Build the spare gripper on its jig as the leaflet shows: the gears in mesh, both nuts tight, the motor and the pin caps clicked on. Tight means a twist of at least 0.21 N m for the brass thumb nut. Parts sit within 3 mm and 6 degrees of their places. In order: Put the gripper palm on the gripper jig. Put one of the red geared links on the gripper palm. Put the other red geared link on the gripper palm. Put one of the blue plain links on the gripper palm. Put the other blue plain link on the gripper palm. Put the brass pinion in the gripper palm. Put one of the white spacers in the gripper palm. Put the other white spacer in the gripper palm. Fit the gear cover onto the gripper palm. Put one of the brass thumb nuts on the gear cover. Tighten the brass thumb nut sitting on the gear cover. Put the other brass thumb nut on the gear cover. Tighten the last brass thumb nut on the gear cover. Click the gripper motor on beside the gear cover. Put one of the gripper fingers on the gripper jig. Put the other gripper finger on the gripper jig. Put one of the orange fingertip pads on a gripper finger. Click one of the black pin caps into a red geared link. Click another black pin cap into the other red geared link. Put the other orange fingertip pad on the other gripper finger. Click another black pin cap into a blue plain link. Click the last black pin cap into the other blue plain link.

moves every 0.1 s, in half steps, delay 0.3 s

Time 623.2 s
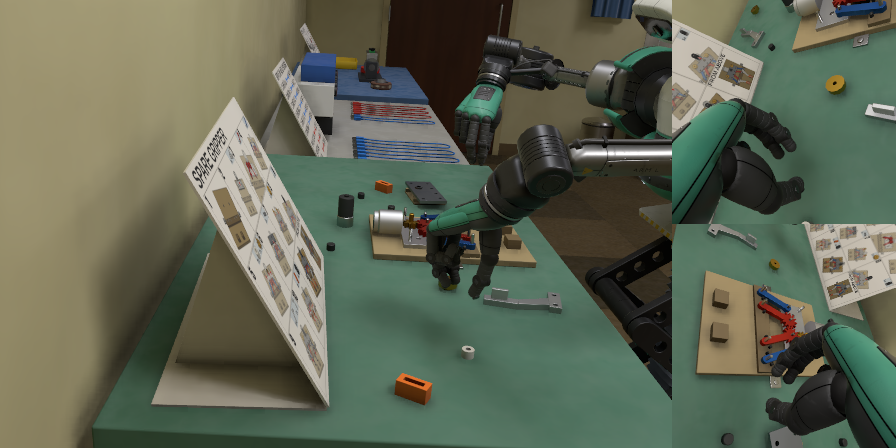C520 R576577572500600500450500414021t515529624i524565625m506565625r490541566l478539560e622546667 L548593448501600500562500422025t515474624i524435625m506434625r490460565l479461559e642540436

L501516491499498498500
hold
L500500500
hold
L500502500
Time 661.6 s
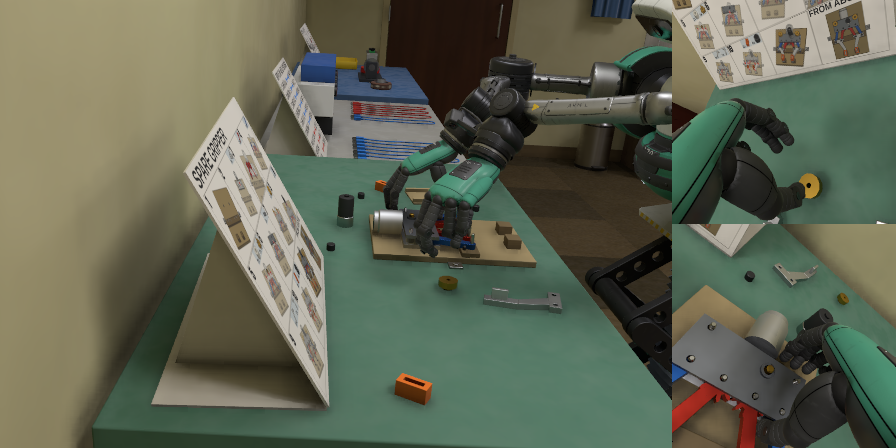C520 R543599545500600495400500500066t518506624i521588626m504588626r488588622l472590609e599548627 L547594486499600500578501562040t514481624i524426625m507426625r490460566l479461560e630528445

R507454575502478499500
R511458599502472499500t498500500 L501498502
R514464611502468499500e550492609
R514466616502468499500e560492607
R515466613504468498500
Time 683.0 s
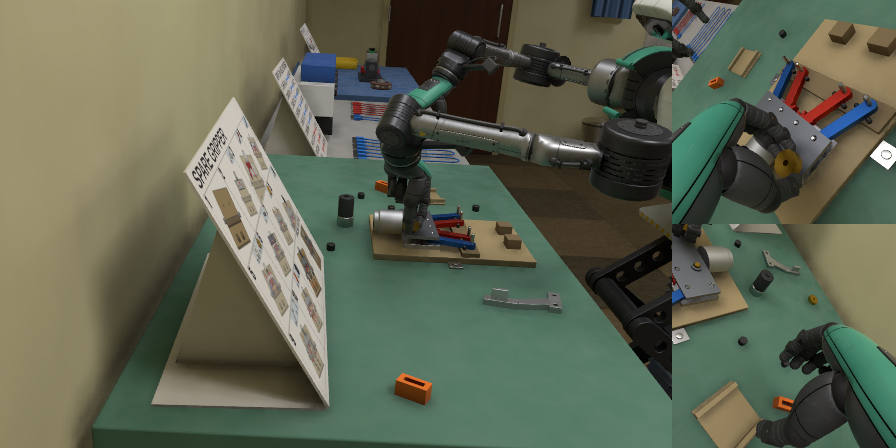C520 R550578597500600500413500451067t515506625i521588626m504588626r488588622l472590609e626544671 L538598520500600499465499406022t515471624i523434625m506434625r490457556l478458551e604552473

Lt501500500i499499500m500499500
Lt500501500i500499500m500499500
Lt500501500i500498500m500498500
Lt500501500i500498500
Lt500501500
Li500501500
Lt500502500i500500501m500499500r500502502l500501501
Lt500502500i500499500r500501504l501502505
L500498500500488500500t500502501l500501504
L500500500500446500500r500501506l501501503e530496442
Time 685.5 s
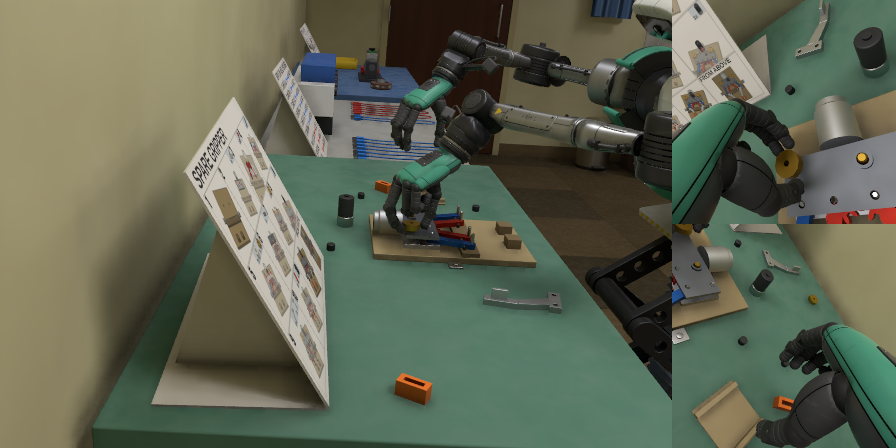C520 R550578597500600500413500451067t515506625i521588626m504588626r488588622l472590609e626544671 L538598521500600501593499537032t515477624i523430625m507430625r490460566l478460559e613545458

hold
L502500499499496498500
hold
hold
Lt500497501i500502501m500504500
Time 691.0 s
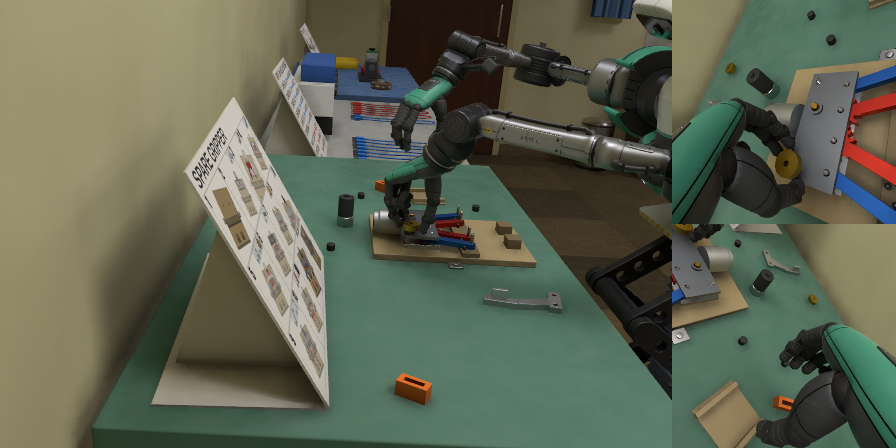C520 R550578597500600500413500451067t515506625i521588626m504588626r488588622l472590609e626544671 L539598521501600499573499431033t515477624i524429626m506429625r490460566l479461560e619548451

L496498502498386501500
L496498502498384501500e444494573
L498498501497386499500e442486585
L498498501497388499500
L501500502497418499500
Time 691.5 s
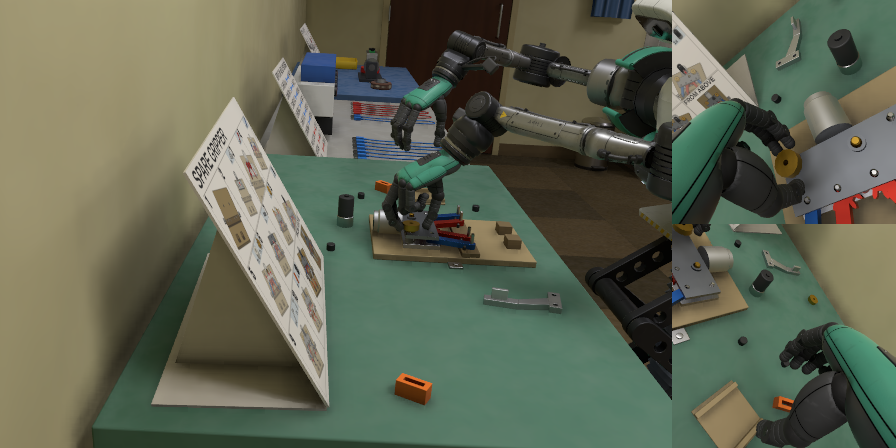C520 R550578597500600500413500451067t515506625i521588626m504588626r488588622l472590609e626544671 L538597521500600501599499517033t515477624i524429626m506429625r490460566l479461560e614548456

L503500501497462499500
hold
L502498499
hold
Li500502500m500501500
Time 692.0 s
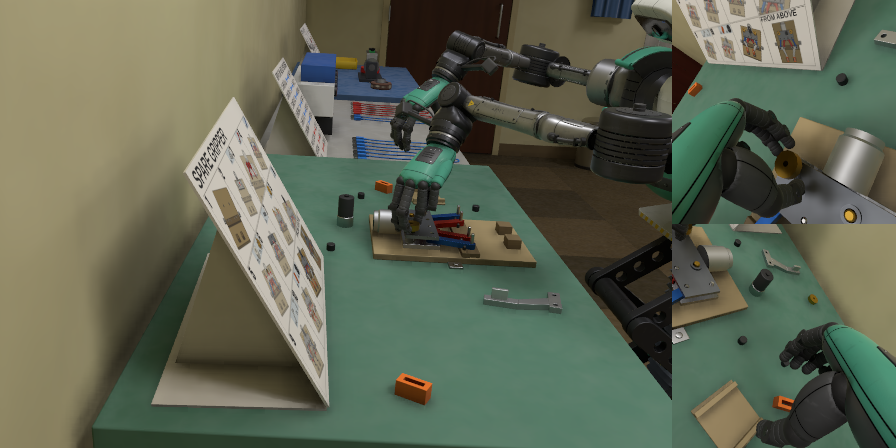C520 R550578597500600500413500451067t515506625i521588626m504588626r488588622l472590609e626544671 L538597522499600500558500581033t515477624i524429626m506429625r490460566l479461560e604547473

L500500500t500495500i500506500m500506500
L499502498t500489500m500511500
Li500506500m500502500
Lt500500499i500502499m500501499
L503502501500532500500t501492497i499505498m500504497r500500498l500499498e512490476
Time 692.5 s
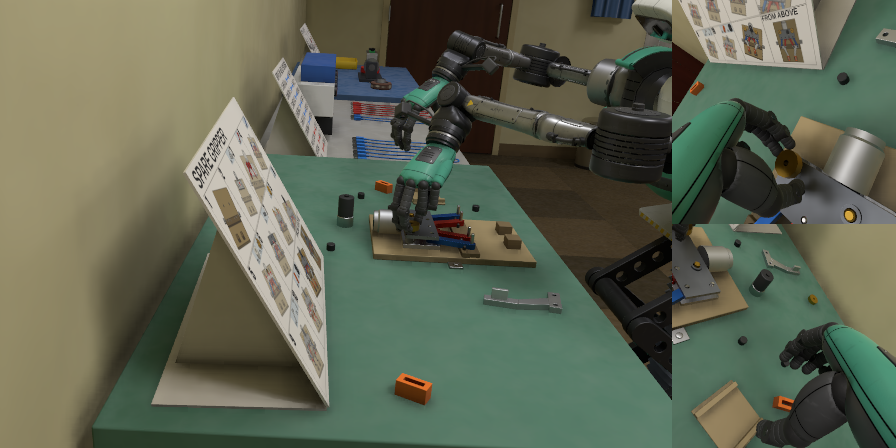C520 R550578597500600500413500451067t515506625i521588626m504588626r488588622l472590609e626544671 L538597522500600500558500581030t515477624i524432626m506431625r490460566l479461560e603547474

L503502501500576500500t501485495i498509497m500509496r500500497l501500497
L504500498500606500500t501484495l501500497
L504500498500614500500t501483495i499509497m500509497r500500497l501500497e553502419
L504500498500614500500t500484495r500500497
L502498499502614499500t499484495l500500498
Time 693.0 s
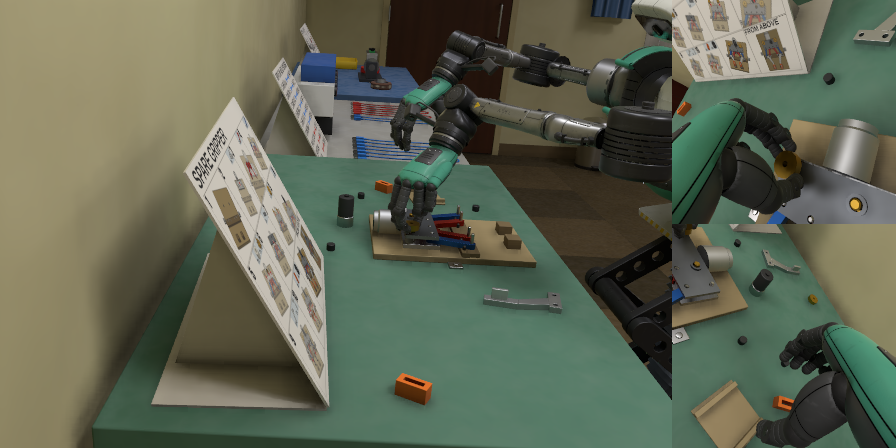C520 R550578597500600500413500451067t515506625i521588626m504588626r488588622l472590609e626544671 L538598522500600499576500564022t516472623i524435625m506433625r490460564l479461558e606546468

L502498499503608501500r500500497l500500498e539506458
L501498497503600501500l500500498
L501498497503596501500
L499498498503596501500i498508498r499499498l500499498
L499498498502596499500
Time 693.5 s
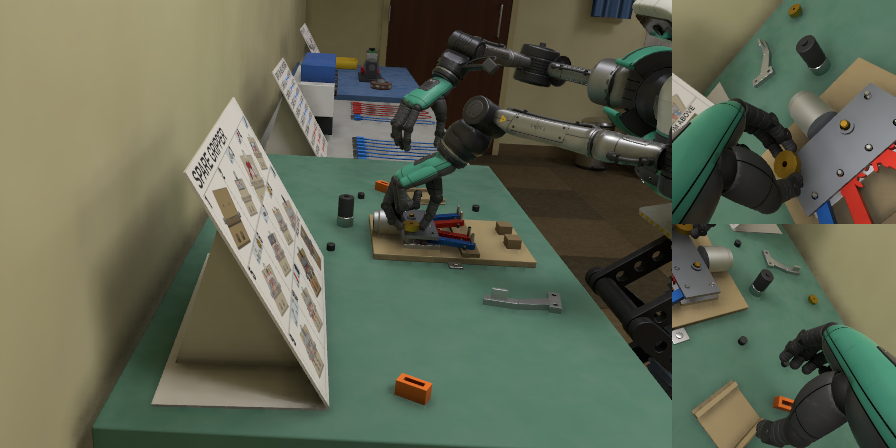C520 R550578597500600500413500451067t515506625i521588626m504588626r488588622l472590609e626544671 L538598521501600499595499469021t516471623i524436625m506434625r491460560l479461554e619547451

L498498496502602499500
L499498498502608499500r500499499l500499499e448514563
L497498499502614499500
L497498499502610499500
L498498501502574499500t498484495r500498499l500499500
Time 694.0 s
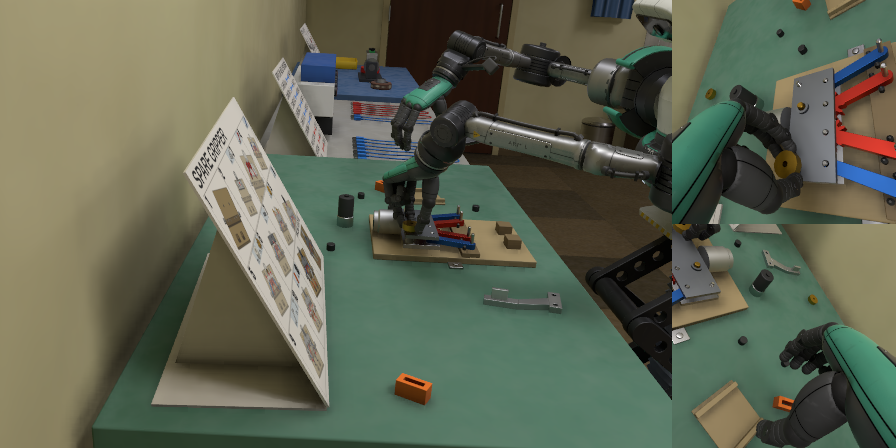C520 R550578597500600500413500451067t515506625i521588626m504588626r488588622l472590609e626544671 L539598521500600498537498407022t516471623i524435625m506434625r490459557l479460552e616552455

hold
L501498502500506500500
hold
Lt498487496i499507498m500507497
Lt500495499i500502499m500503499
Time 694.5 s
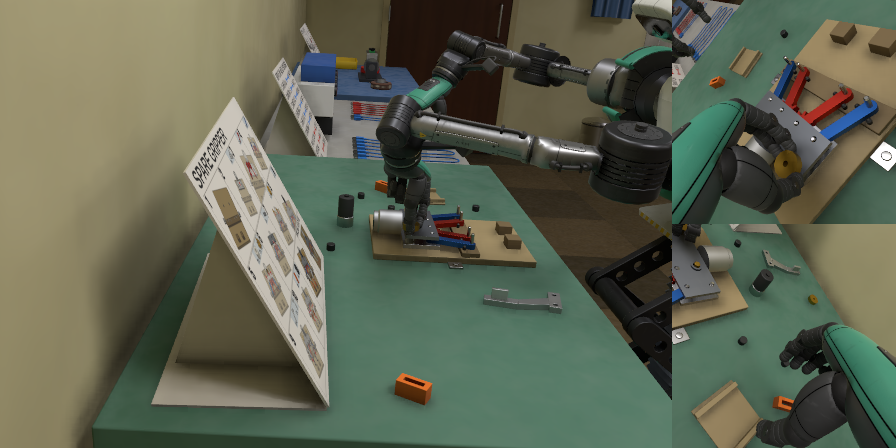C520 R550578597500600500413500451067t515506625i521588626m504588626r488588622l472590609e626544671 L538598520500600500466500406022t517471623i524435625m506434625r490457556l478458551e604553473

Lt501500500i500499500m500499500
L498498501t500501500i500498500
Lt500501500i500498500m500498500
Lt499502500i500498500m500497500
Lm500498500
hold
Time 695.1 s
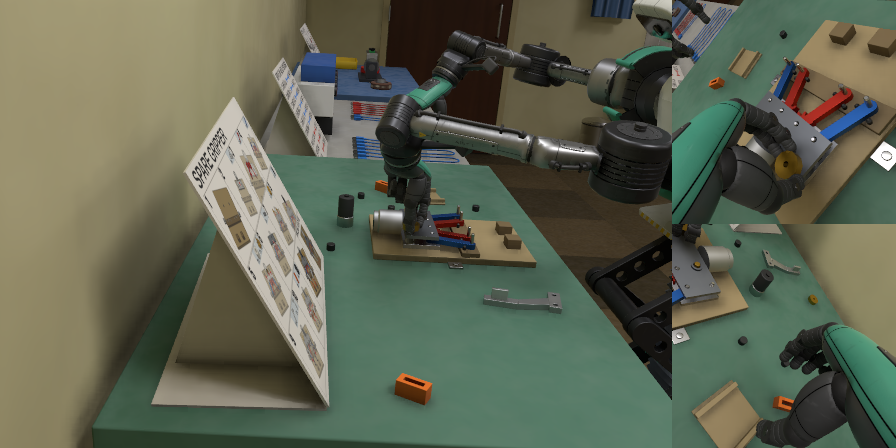C520 R550578597500600500413500451067t515506625i521588626m504588626r488588622l472590609e626544671 L538598521500600500466500406025t517473624i524434625m506433625r490457556l478458551e604553473

hold
hold
L502500499498496501500i500498500r500501502l500501501
L502500499498458501500t499501500m500499500r500501504l501502505e523498451
L502500499500416500500i500498500
L504498498502392499500r500503504l500501502
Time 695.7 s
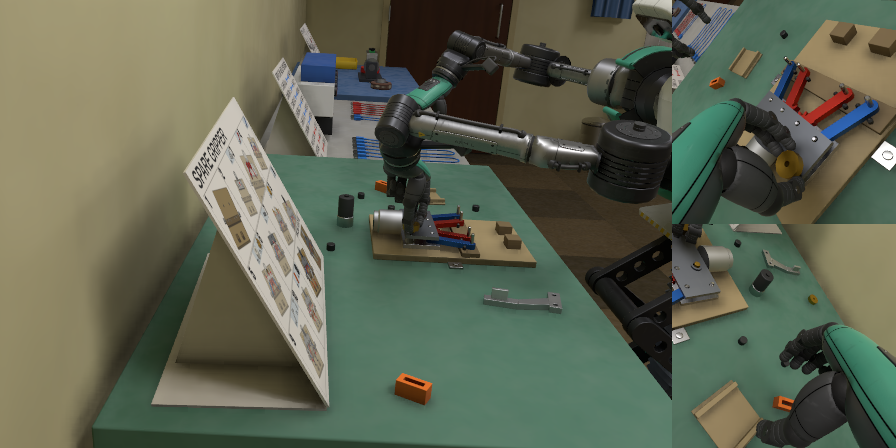C520 R550578597500600500413500451067t515506625i521588626m504588626r488588622l472590609e626544671 L538598521500600500466500406029t516475624i524432625m506430625r490457556l478458551e604553473

L504498500502386499500r500502504l500500502e559486419
L502498504503392501500t500501500l500500503
L502498506501400502500r500500502
L502500506501404502500r500500502
L502498504501406502500r500500502l500500501
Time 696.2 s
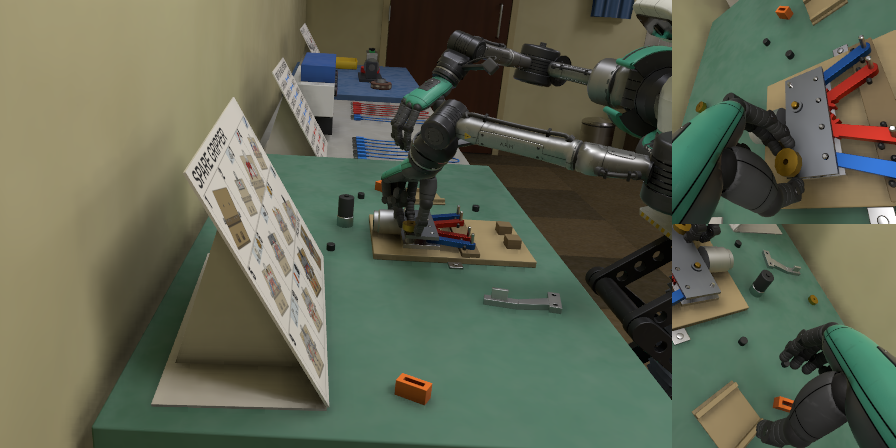C520 R550578597500600500413500451067t515506625i521588626m504588626r488588622l472590609e626544671 L538598520501600498543498410031t516476624i524430625m506429625r490460563l478460556e615552456

L501498502501404502500
L499498503500396500500
L496498502500390500500l501501501
L496500502498386501500r500500501
L498500501498386501500e445494575
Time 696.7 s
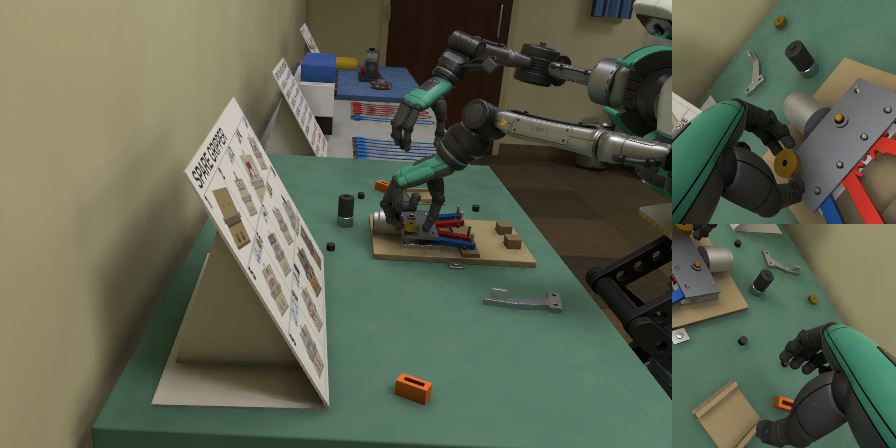C520 R550578597500600500413500451067t515506625i521588626m504588626r488588622l472590609e626544671 L539598521501600500597499475032t515477624i524430625m506429625r490460565l478460559e619547451

L501500502497386499500
L500498500497396499500
L501498502497436499500
L503500501497476499500
hold
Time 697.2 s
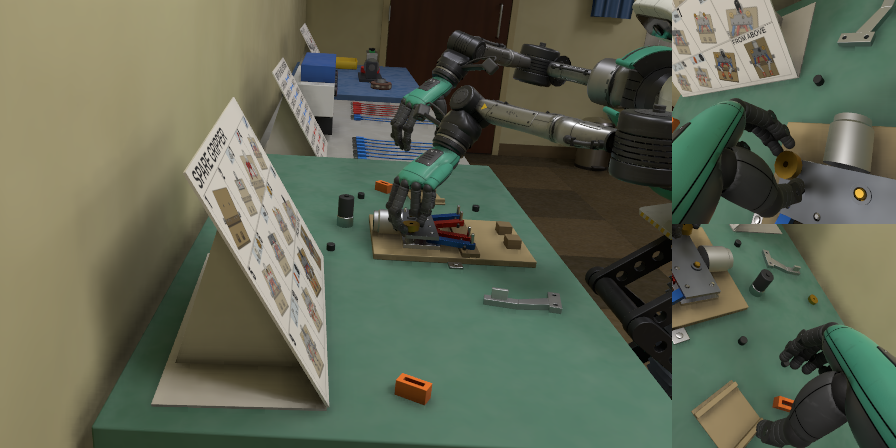C520 R550578597500600500413500451067t515506625i521588626m504588626r488588622l472590609e626544671 L538597522500600501572500569032t515477624i524430625m506429625r490460566l479461560e607546467

hold
hold
L500500500
hold
L499502498
hold
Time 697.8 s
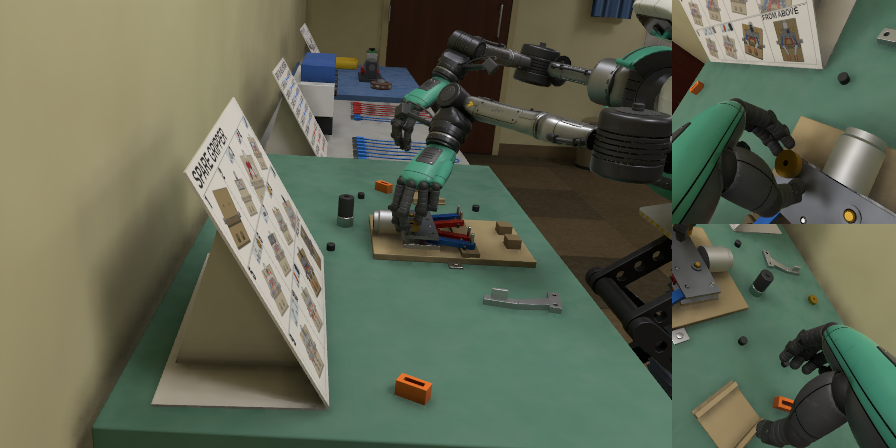C520 R550578597500600500413500451067t515506625i521588626m504588626r488588622l472590609e626544671 L538597522500600500558501582032t515477624i524430625m506429625r490460566l479461560e604547474

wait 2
L502498499t500499500i500503500m500503500
L503496501t500493500i500508500m500508500
Lt500490500i500510500m500510500
L500498500500506500500t500499500i499500500m500500499
L501500502500544500500t500494498i499501498m500502497r500499498l500500498e519490462
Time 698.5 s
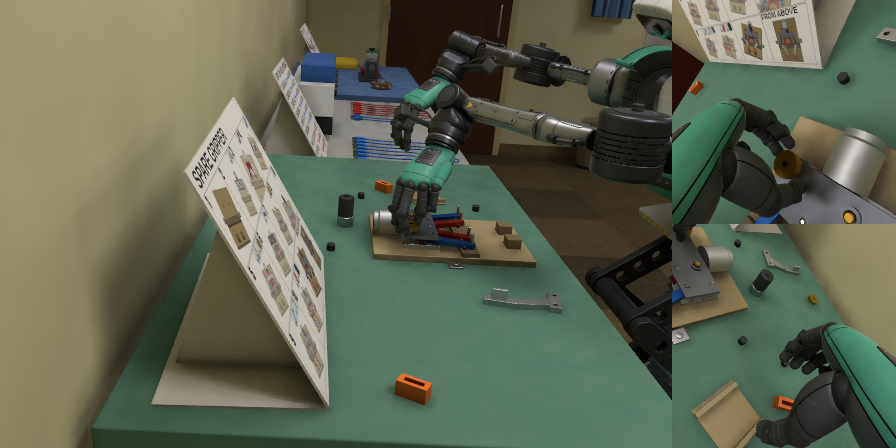C520 R550578597500600500413500451067t515506625i521588626m504588626r488588622l472590609e626544671 L538598521500600500558501582031t515477624i524430625m506430625r490460566l479461560e604548474

L503500501500588500500t501486495i498505497m500506496r500500497l500500497
L504500498500610500500t501482495i499508498m500509497l501500497
L504498498502614499500t500484495i499508498r500500497l501500497e557500418
L504498498502614499500t499483495i499509498m500510497r500500497
L504498498501612502500i499510498r500500497l500500498
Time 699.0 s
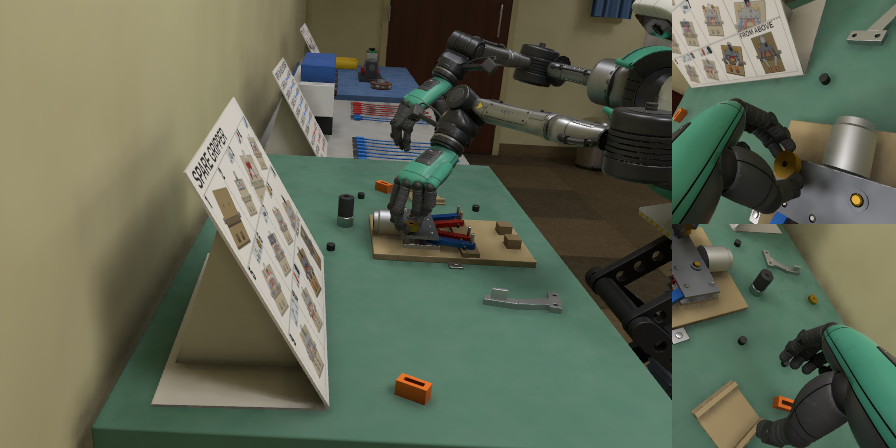C520 R550578597500600500413500451067t515506625i521588626m504588626r488588622l472590609e626544671 L538598522500600499580500560023t516471623i523434624m506433624r490460564l479461558e607546467

L501498497501606502500r500500497l500500498
L501498497503600501500
L501498497502596499500i498508497r500499497l500499498e503510497
L498498496502596499500
L498498496502598499500
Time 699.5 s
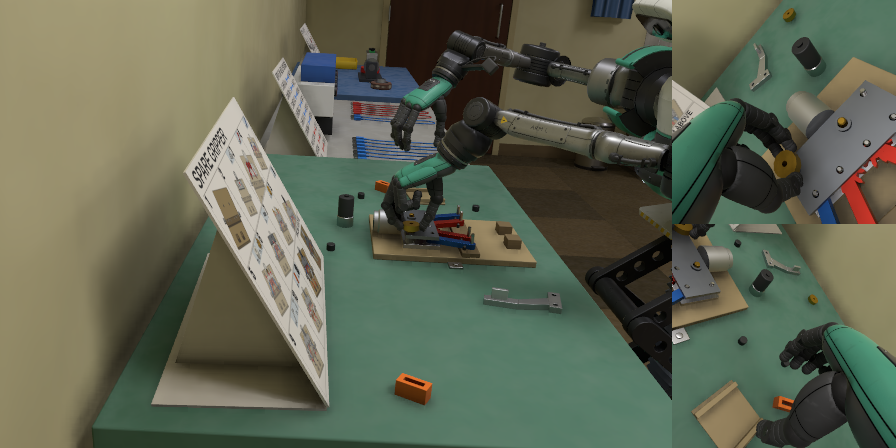C520 R550578597500600500413500451067t515506625i521588626m504588626r488588622l472590609e626544671 L538598521501600498594499465021t516471623i524436625m506433625r491460560l479461554e619548451

L498498496503604501500i499508498r499499499l500499499
L498498496502610499500e447512570
L497498499502614499500
L498498501502602499500t498483495r500499499l500499499
L500498500502560499500
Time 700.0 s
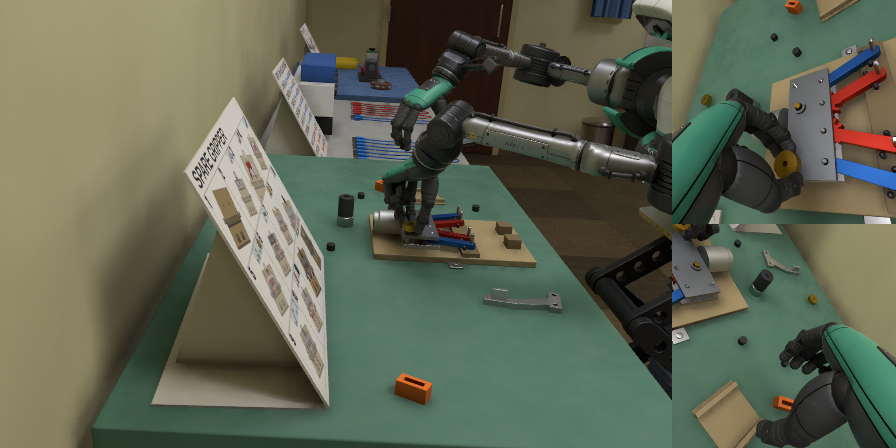C520 R550578597500600500413500451067t515506625i521588626m504588626r488588622l472590609e626544671 L539598521500600498532498405021t517471624i524435625m506434625r490459557l479460552e615553456

L501498502500522500500
hold
hold
Lt499488496i499505498m500506498r500499500
Lt500497500i500501500m500502500r500499500
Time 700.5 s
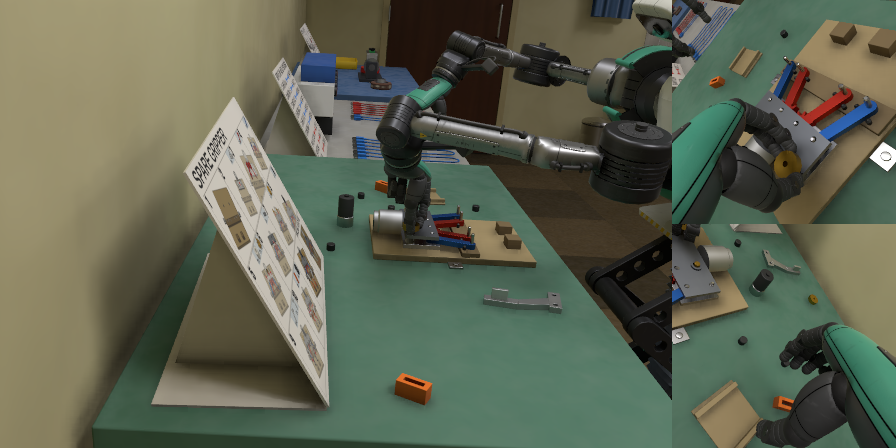C520 R550578597500600500413500451067t515506625i521588626m504588626r488588622l472590609e626544671 L538598520500600500466500406021t517471624i524436625m506434625r490458556l478458551e604553473

Lt500501500i500499500m500499500r500501500
L500498500t500501500i500498500m500498500r500501500
Lt500501500i500498500m500498500
Lt500502500i500497500m500497500
Lm500498500
Lm500499500
Lt499501500i500498500r500501502l500501501
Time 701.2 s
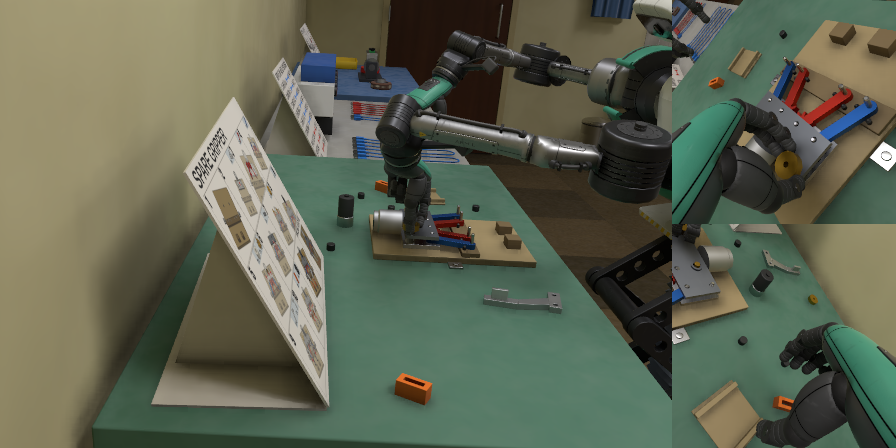C520 R550578597500600500413500451067t515506625i521588626m504588626r488588622l472590609e626544671 L538598521500600500466500406027t517474624i524433625m506431625r490459556l478458551e604553473

L500500500t499501500r500501506l501502505
L500500500500486500500t499501500r500501505l500501504
L500500500498446501500t499501500l500501503e531500439
L502500499498408501500t499501500r500500502l500500502
L504498498500388500500m500499500r500500502
L504496500503388501500r500500502l500500502e559482423
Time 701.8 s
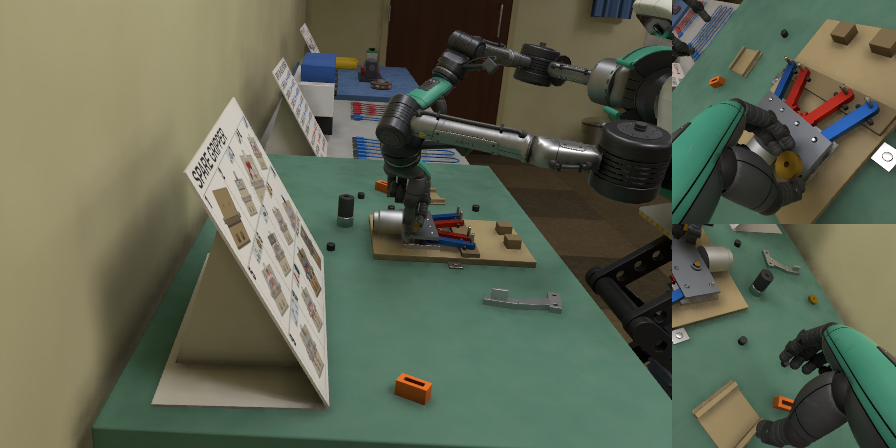C520 R550578597500600500413500451067t515506625i521588626m504588626r488588622l472590609e626544671 L538598521500600499469499405031t516476624i524430625m506430625r490460561l479460555e605553472

L503498503503394501500r500500502
L502498506503402501500r500500502l500500502
L500500504501406502500r500500502
L499498503501406502500l501501502
L501498502501402502500
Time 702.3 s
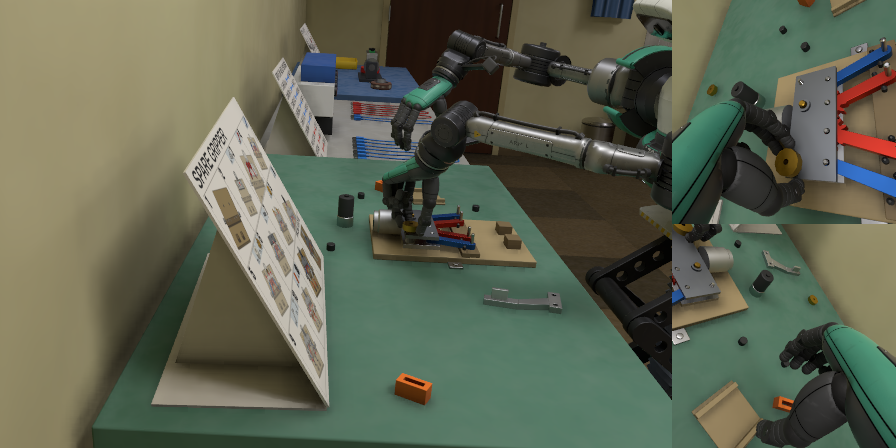C520 R550578597500600500413500451067t515506625i521588626m504588626r488588622l472590609e626544671 L538598520501600498556498417032t515477624i524430625m507429625r490460564l478460557e618550452

L501498502500394500500
L499500503498388501500
L497500503498386501500
L496500502498384501500e443494580
L498498501497384499500
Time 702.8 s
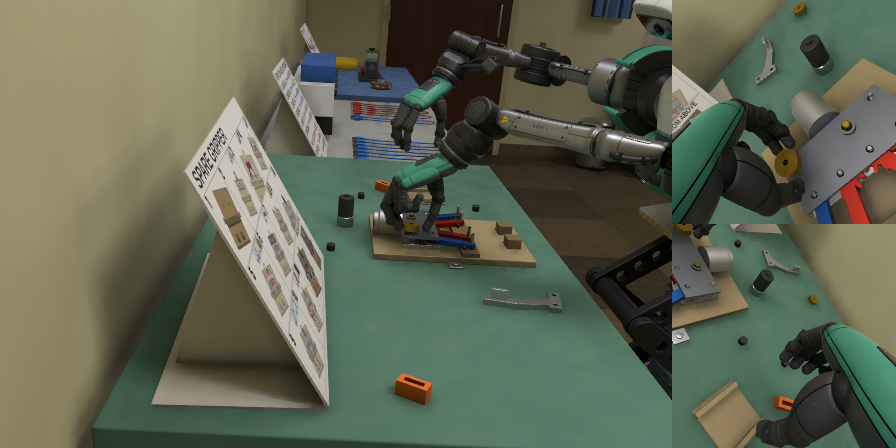C520 R550578597500600500413500451067t515506625i521588626m504588626r488588622l472590609e626544671 L539598521501600500600499491032t515477624i524430625m507429625r490460566l479461560e617547453

L500498500497406499500
L503498501497450499500
hold
hold
hold
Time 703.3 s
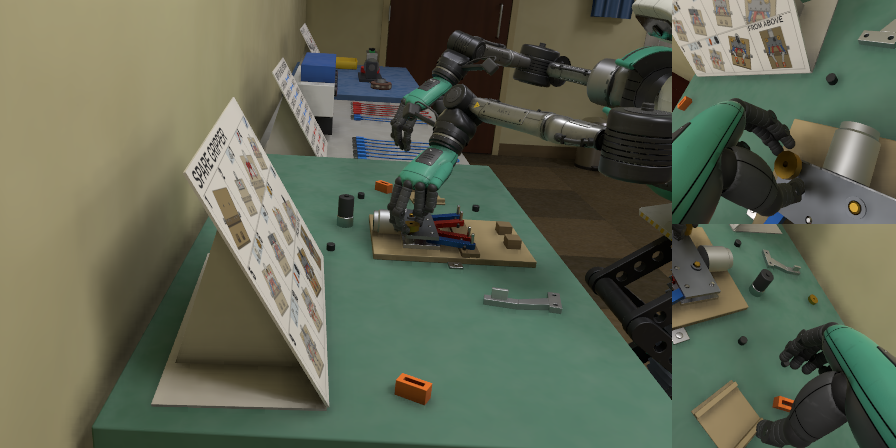C520 R550578597500600500413500451067t515506625i521588626m504588626r488588622l472590609e626544671 L537597522499600501563500578032t515477624i524430625m507429625r490460566l479461560e604547472

hold
Lt500498500i500502500m500502500
L499500498499500498500t500493500i500507500m500508500
L499500498t500497500i500503500m500503500
L500500500500506500500t500494499i499502500m500502499r500500499l500500499
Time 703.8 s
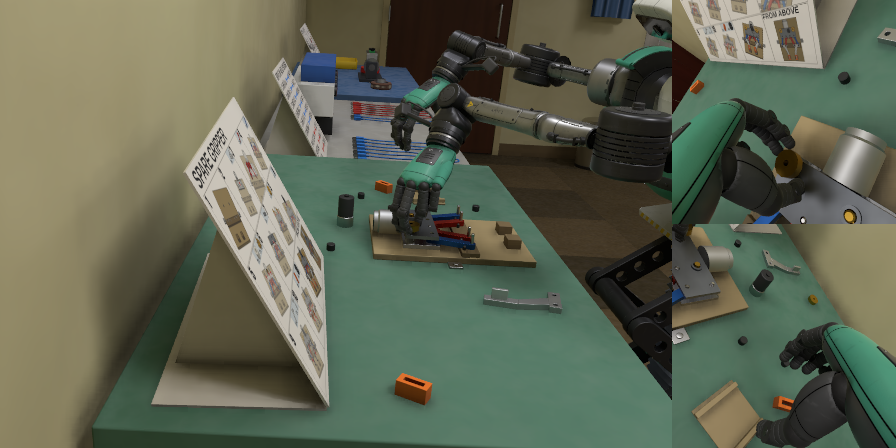C520 R550578597500600500413500451067t515506625i521588626m504588626r488588622l472590609e626544671 L538598521499600500558500582032t515477624i524430625m507429625r490460566l479461560e604547474

L501500502500546500500t501488497i499503499m499504498r500500497l500500497e519492462
L500500500500588500500t502483495i499507498m499508497l501500497
L504500498500610500500t501483495i499508498m500509497r500500497
L504498498502614499500t500482495i499508498r500500497l501499497e558500415
L502498499502614499500t499481494i499510497m500510496
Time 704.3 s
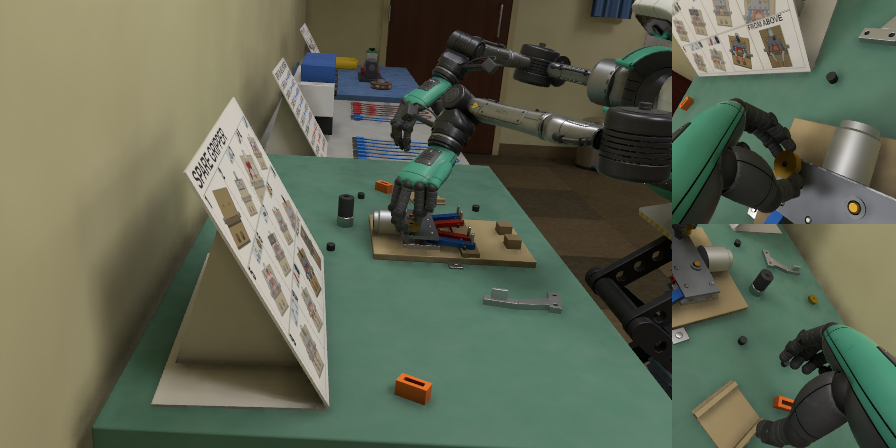C520 R550578597500600500413500451067t515506625i521588626m504588626r488588622l472590609e626544671 L538598522500600499574500568023t516471624i524434625m506433625r490460564l479461558e605547471

L502498499503612501500r500500497l500500498
L501498497503608501500m500510497r500500497l500500498e536508461
L501498497503600501500l500500498
L499498498503596501500
L498498496503596501500t499482494i498508498r499499498l500499498
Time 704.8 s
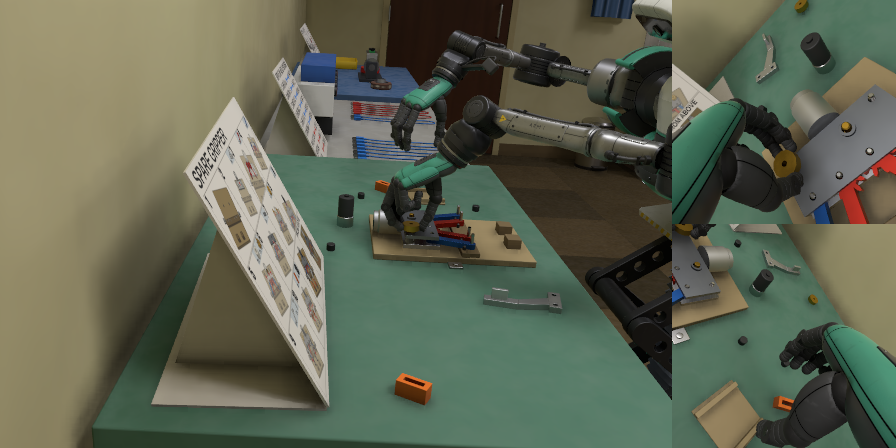C520 R550578597500600500413500451067t515506625i521588626m504588626r488588622l472590609e626544671 L538598521501600499596498474021t517470624i524435625m506433625r491460560l479461554e617547453

L498498496503598501500
L498498496502604499500
L497498499500610500500t498482494i498509497r500498499l500499499e445510571
L497498499502614499500
L497498499502602499500
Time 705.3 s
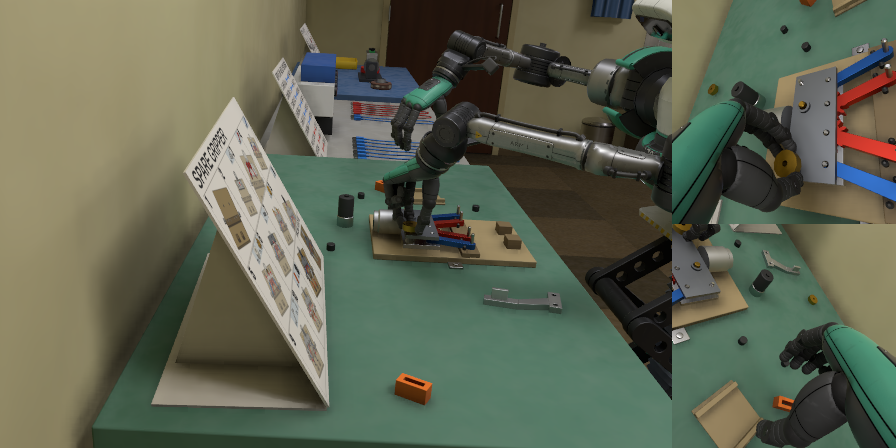C520 R550578597500600500413500451067t515506625i521588626m504588626r488588622l472590609e626544671 L539598521500600498541498409021t517470624i524435625m506433625r490459557l479459551e617552453

L498498501502560499500
L499498503500522500500
hold
hold
Lt498488497i499506499m500507498
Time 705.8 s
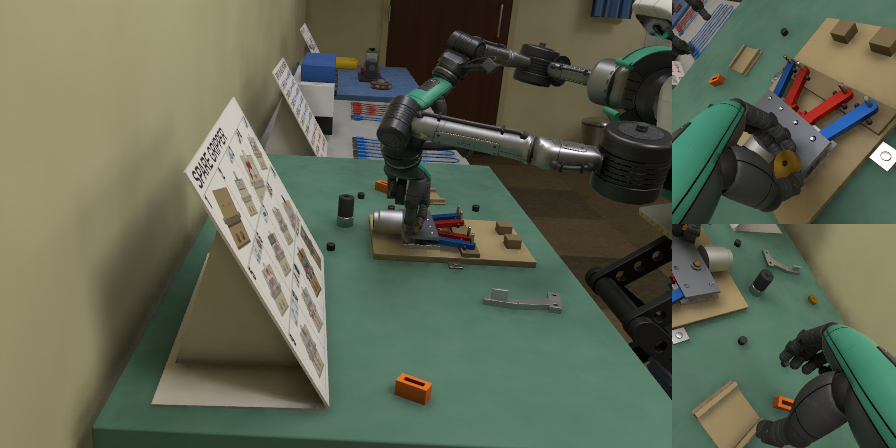C520 R550578597500600500413500451067t515506625i521588626m504588626r488588622l472590609e626544671 L538598520500600499466500406021t517470624i524435625m506433625r490458556l478459551e605553472

Lt499497500i500501500m500502500
Lt500501500i500499500m500499500
L500498500t500501500i500498500m500498500
Lt500501500i500498500m500498500
Lt499502500i500498500m500497500
Li500498500
Li500499500m500499500
Lt499502500i500499500r500500503l500500502
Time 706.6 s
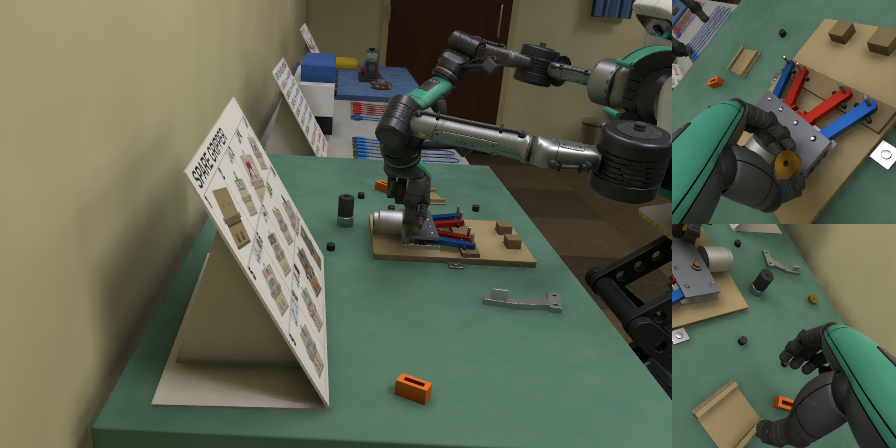C520 R550578597500600500413500451067t515506625i521588626m504588626r488588622l472590609e626544671 L538598520500600499466499406027t517473624i524432625m506431626r490458556l478459551e604553473

Li500499500r500501504l500501503
Lr500503504l501502506
Lt499501500i500499500r500501505l500501503
L500500500500486500500
L500500500500446500500r500500504l500500502e530500442
L502500499500408500500r500500502
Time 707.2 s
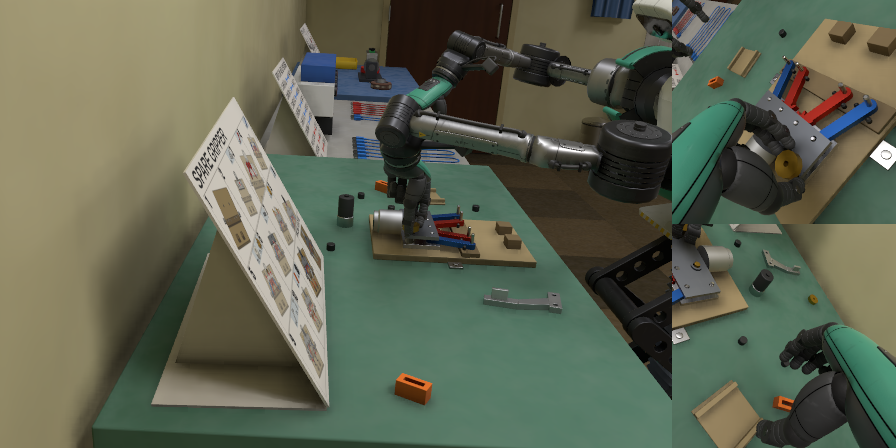C520 R550578597500600500413500451067t515506625i521588626m504588626r488588622l472590609e626544671 L538598520500600499466499406031t516476624i524430625m506429626r490459560l478460554e604553473

L504498498500388500500r500500502
L503498503501388502500l500500502e557482424
L502498506503396501500r500500501
L502498504503402501500
L501498502501404502500
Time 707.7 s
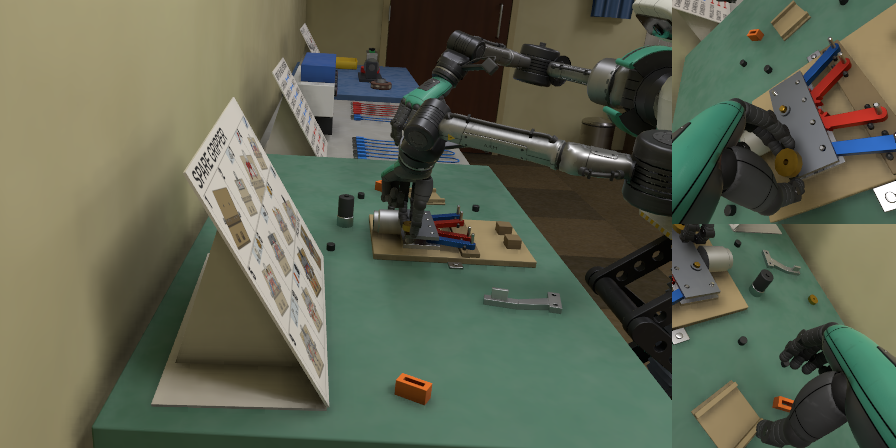C520 R550578597500600500413500451067t515506625i521588626m504588626r488588622l472590609e626544671 L538598520501600498521498402032t515477624i524430625m506429626r490460565l478460558e613553458

L501498502501406502500l501501501
L501498502501402502500
L499498503500394500500
L497500503498388501500
L497500503498386501500
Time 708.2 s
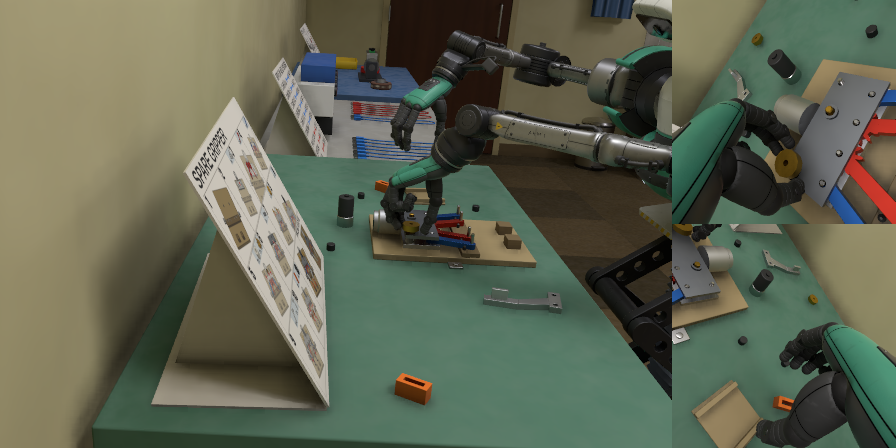C520 R550578597500600500413500451067t515506625i521588626m504588626r488588622l472590609e626544671 L538598521501600499589499455032t515477624i524430625m506429626r490460566l478461559e620547450

L498500501497386499500e441494583
L498498501497384499500
L500498500497406499500
L503498501497450499500
L504500498497484499500
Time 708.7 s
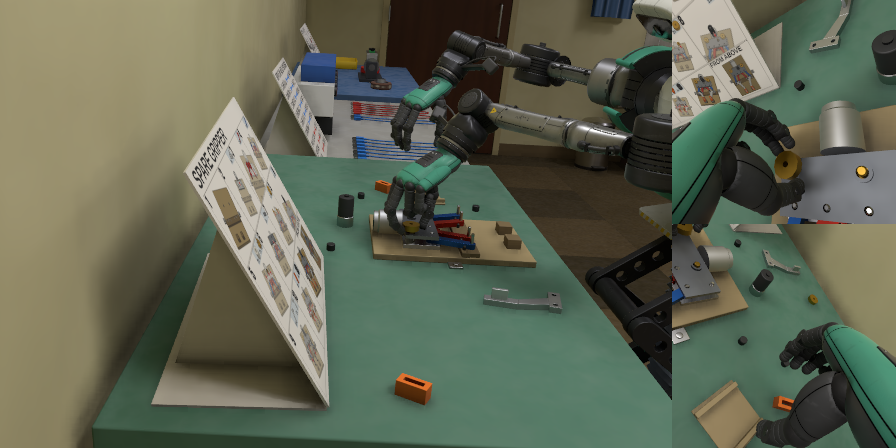C520 R550578597500600500413500451067t515506625i521588626m504588626r488588622l472590609e626544671 L538598521500600501587499550032t515477624i524430625m506429626r490460566l479461560e609546463

L502500499
hold
Lt500495500i500505500m500506500
Lt500490500i500510500m500511500
L502500499t500495499i500502500m500502499l500500499
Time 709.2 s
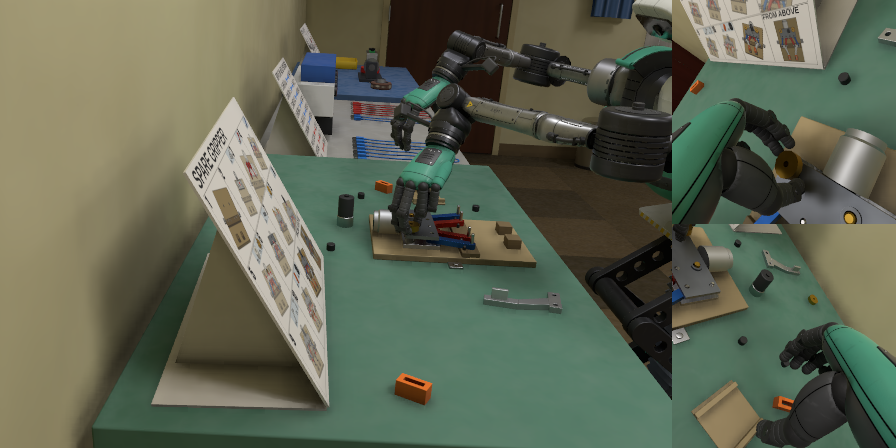C520 R550578597500600500413500451067t515506625i521588626m504588626r488588622l472590609e626544671 L538598521499600500557501582032t515477624i524430625m506429626r490460566l479461560e603547474

Lt501490497i499502499m500504497r500500498l500500498
L503500501502520499500t502482494i498505498m499507496r500500497l501500497
L502500499502564499500t501487496i499505498m499507497e526490448
L502498499500598500500t500487496i499506498m500508497r500500497l501499497
L504498498500612500500t500486496i499507498m500508497r500500497
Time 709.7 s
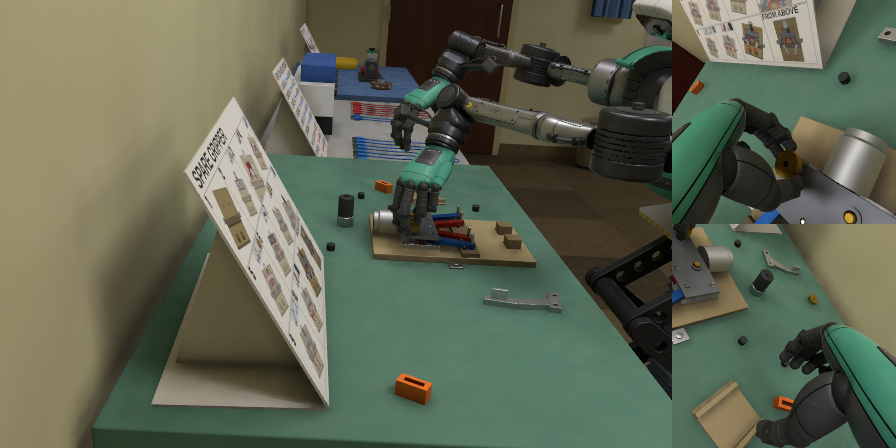C520 R550578597500600500413500451067t515506625i521588626m504588626r488588622l472590609e626544671 L538598521500600499558501582024t515472624i524434625m507433625r490460565l479461559e603547474

L502498499500614500500t500484495i499508498m500509497l500500498e555502423
L502498499502614499500t500482495i499509498m500510497r500500497l500500498
L502498499503612501500t500481494l500500498
L502498499503604501500r500499497l500499498
L502498499503598501500t500481494m500511496l500499498e512508488
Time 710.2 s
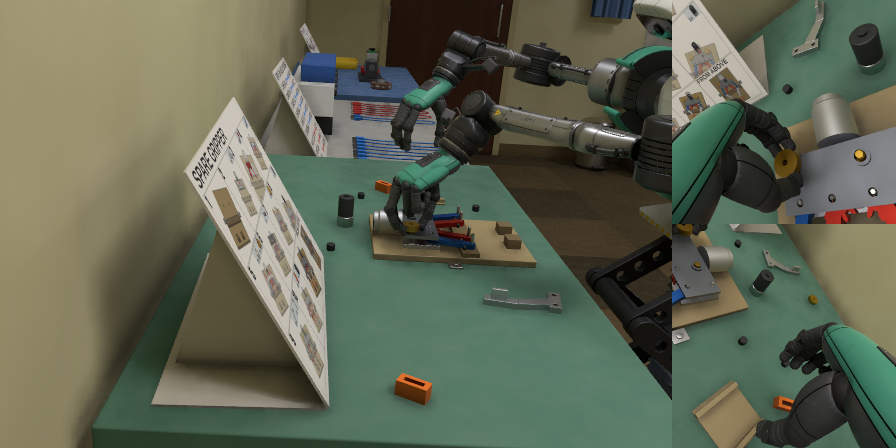C520 R550578597500600500413500451067t515506625i521588626m504588626r488588622l472590609e626544671 L538598521501600499599499515022t516471624i523434625m506433625r490460561l479460555e614546457

L502498499503596501500
L499498498503594501500r499499499l500499499
L499498498500600500500
L499498498500608500500
L499498498500612500500t499482494r500499499l500499499e443510576
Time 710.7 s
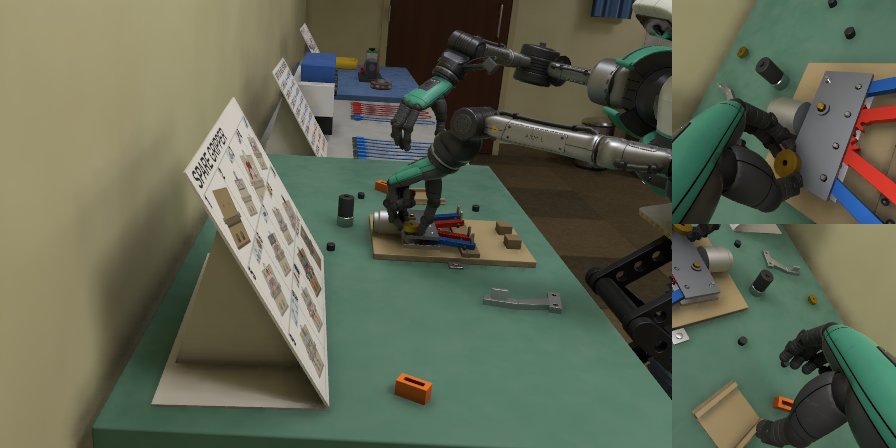C520 R550578597500600500413500451067t515506625i521588626m504588626r488588622l472590609e626544671 L539598521500600498571498430022t516471624i524435625m506433625r491459557l479460552e619549451

L500498500500614500500
L500498500500586500500
L501498502500542500500
hold
hold
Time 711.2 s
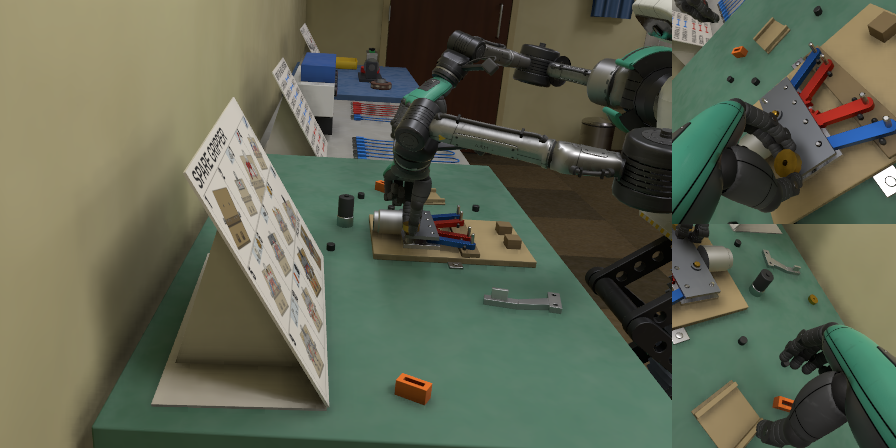C520 R550578597500600500413500451067t515506625i521588626m504588626r488588622l472590609e626544671 L538598520500600499483499401022t515471624i524435625m506433625r490458556l478458551e607553467

Lt499488497i499505499m500507498r500499500
Lt500494499i500502499m500503499
Lt501500500i500500499m500501500r500501500
Lt500501500i500499500m500499500r500501500
Li500498501m500498500
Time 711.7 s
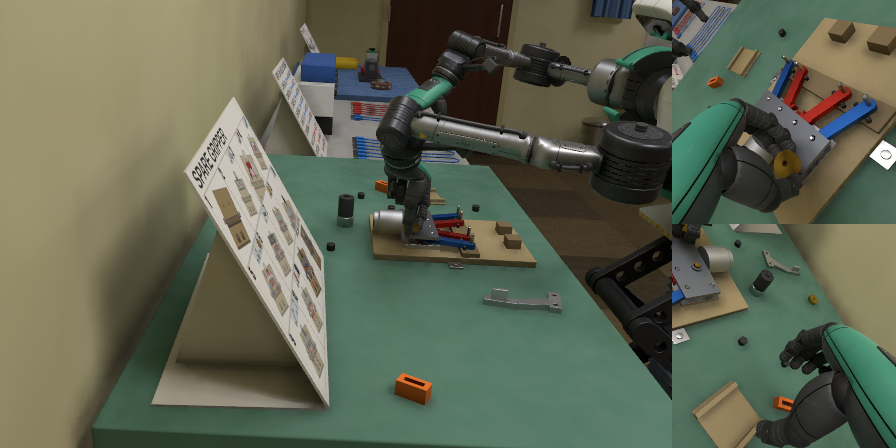C520 R550578597500600500413500451067t515506625i521588626m504588626r488588622l472590609e626544671 L538598521500600499466499406022t515471624i524435625m506434625r490457556l478458551e604553472

Lt500501499i500498500m500498499
Lt500502500i500497500m500497500
L500498500t500502500i500498500m500498500
Lt500502500m500499500r500500501l500500501
Li500499500r500501504l500502504
Lt500501500l501503504
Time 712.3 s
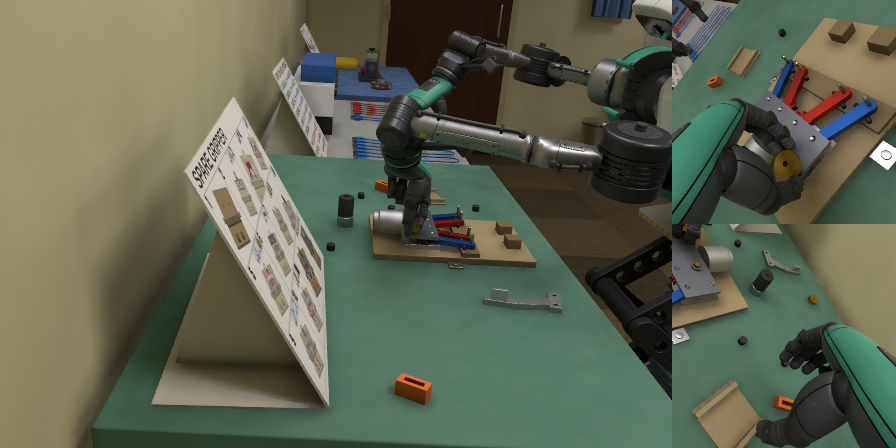C520 R550578597500600500413500451067t515506625i521588626m504588626r488588622l472590609e626544671 L538598521500600499466499406029t515475624i524431625m506430625r490458556l478458551e604553472

L502500499500472500500i500499500r500501507l500501503
L502500499500428500500l500500502e540500425
L501500497500396500500t500501500r500501504l500500502
L504498498502386499500r500500502
L503498503503390501500r500500502l500500502e556480431
L502498504503398501500
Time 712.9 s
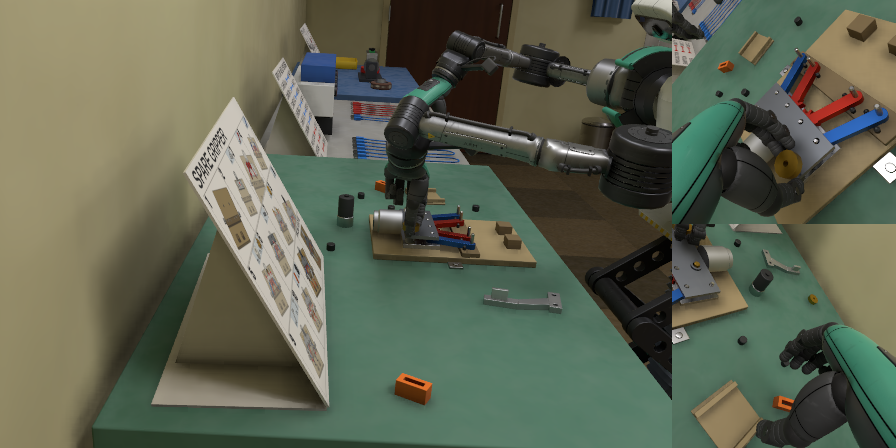C520 R550578597500600500413500451067t515506625i521588626m504588626r488588622l472590609e626544671 L538598521500600498488498401032t515476624i524430625m506430625r490459563l478460555e608553466

L502498504503404501500l500500502
L501498502501406502500
L501498502501404502500l501501502
L499498503501398502500
L497500503498392501500
